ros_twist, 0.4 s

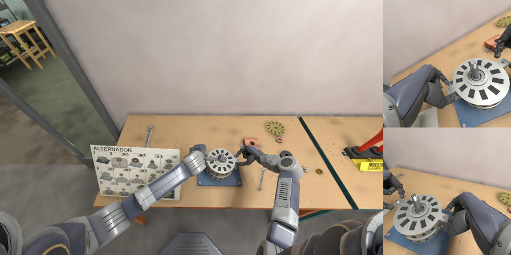R 476 -236 130, 4 54 -84, 100 -1 4, 17, tips 16 25 124, 16 69 126, 7 44 73, -10 40 65, -22 39 59. L 477 -62 131, 5 -20 -98, -100 1 -5, 16, tips 15 -24 125, 15 -69 125, 7 -43 73, -10 -40 65, -22 -39 60. Base. Head 0 50. Camera 110 -1 811, 64 0 -77, 0 -100 0

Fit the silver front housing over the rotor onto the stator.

right_twist: {linear: {x: 0.000, y: 0.052, z: 0.012}, angular: {x: -0.07, y: 0.10, z: 0.00}}
right_gripper: {position: 0.017}
right_thumb: {thumb_x: 0.000, thumb_y: 0.000, thumb_z: 0.000}
right_index: {index_x: 0.000, index_y: 0.000, index_z: 0.000}
right_middle: {middle_x: 0.000, middle_y: 0.000, middle_z: 0.003}
right_ring: {ring_x: 0.000, ring_y: 0.000, ring_z: 0.000}
right_little: {little_x: 0.000, little_y: 0.000, little_z: 0.000}
left_twist: {linear: {x: -0.002, y: -0.050, z: 0.010}, angular: {x: -0.14, y: 0.10, z: 0.00}}
left_gripper: {position: 0.016}
left_thumb: {thumb_x: 0.000, thumb_y: 0.000, thumb_z: 0.000}
left_index: {index_x: 0.000, index_y: 0.000, index_z: 0.000}
left_middle: {middle_x: -0.001, middle_y: -0.001, middle_z: 0.002}
left_ring: {ring_x: 0.000, ring_y: 0.000, ring_z: 0.000}
left_little: {little_x: 0.000, little_y: 0.000, little_z: 0.000}
cmd_vel: {linear: {x: 0.000, y: 0.000}, angular: {z: 0.000}}
head: {pan: 0.00, tilt: 0.00}
